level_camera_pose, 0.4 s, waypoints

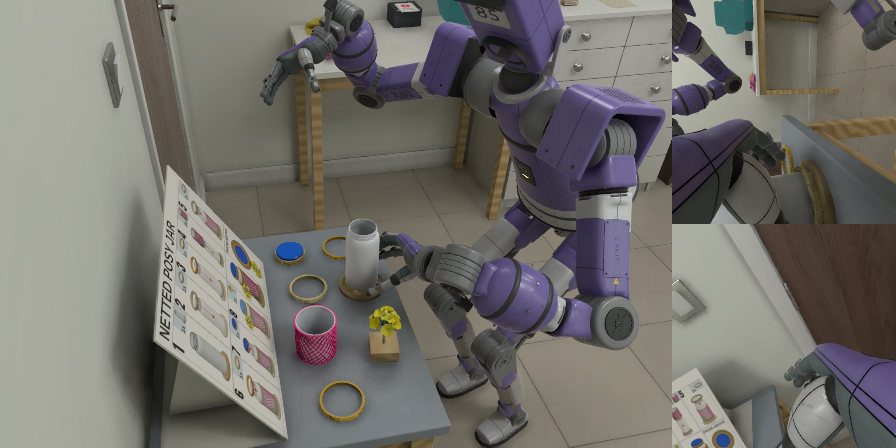R -101 526 1168, -8 51 -86, -95 23 22, 96, tips 15 -12 123, 21 106 124, 4 106 125, -13 107 122. L 74 766 853, -79 60 15, -16 5 -99, 88, tips 15 5 124, 21 -99 125, 4 -98 125, -12 -99 122. Camera 1588, 0 60 80, 100 0 0
R475631542492551414405523522096t500500500i500500500m500500500r500500500 L519692463421560515484505401088t500500500i500500500m500500500r500500500

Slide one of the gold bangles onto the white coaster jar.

L529674450420559512489505401088m500499500
